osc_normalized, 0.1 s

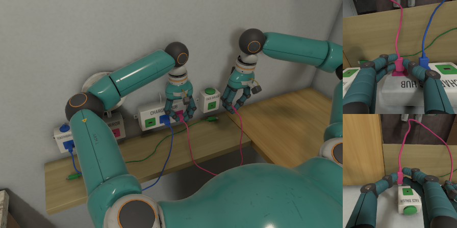R 451 -176 129, 5 6 -100, -17 98 5, 8, tips 0 -12 145, 12 13 146, -12 12 146. L 497 0 95, -1 -6 -100, 6 100 -7, 10, tips 0 13 144, 12 -13 145, -12 -15 146. Base. Camera -145 229 641, 75 -23 -62, -30 -95 -1

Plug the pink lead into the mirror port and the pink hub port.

[0.000, 0.000, 0.000, 0.000, 0.000, 0.000, 1.00, 0.000, 0.000, 0.000, 0.000, 0.000, 0.000, 0.000, 0.000, 0.000, 0.015, 0.002, 0.000, 0.000, 0.000, 0.000, 1.00, 0.000, 0.000, 0.000, 0.000, 0.000, 0.000, 0.000, 0.000, 0.000, 0.000, 0.000, 0.000]
